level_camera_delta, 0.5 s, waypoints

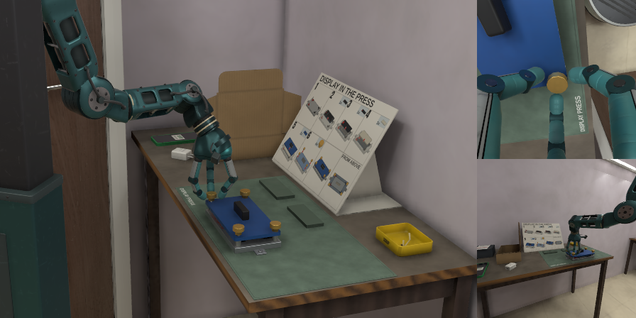R -51 667 1615, 0 100 0, -92 0 39, 33, tips 0 -25 152, 22 13 152, -21 12 153. Base. Camera 731, 1 34 94, 100 -2 0

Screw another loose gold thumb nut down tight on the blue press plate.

R499502500500500500499t500500500i500500500m500500500 B499500500
